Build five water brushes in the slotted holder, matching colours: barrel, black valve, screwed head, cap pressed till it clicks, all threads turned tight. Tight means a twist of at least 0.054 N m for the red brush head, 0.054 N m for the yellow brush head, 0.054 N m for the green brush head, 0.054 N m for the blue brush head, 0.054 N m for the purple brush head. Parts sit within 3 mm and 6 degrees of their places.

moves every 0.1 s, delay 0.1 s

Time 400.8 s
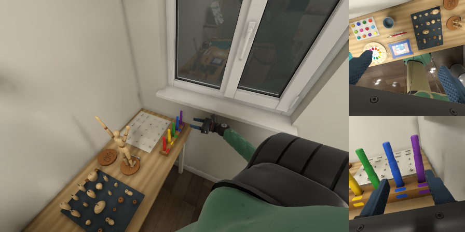C544 R529688428411514544544500590060e628659289 L361529282500600500580500560110e329497162 E463543

done
